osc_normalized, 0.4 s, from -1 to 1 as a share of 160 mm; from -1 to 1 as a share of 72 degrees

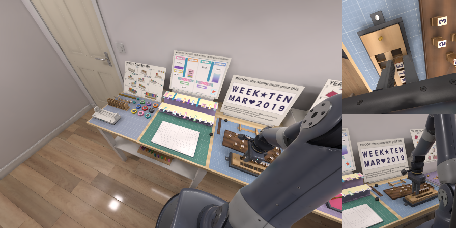R 416 -126 47, 1 0 -100, 100 -2 1, 20. Base. Camera 16 181 686, 65 24 -72, 35 -94 0

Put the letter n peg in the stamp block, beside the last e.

[0.068, -0.139, 0.123, -0.001, 0.001, 0.040, 0.64, 0.000, 0.000, 0.000]
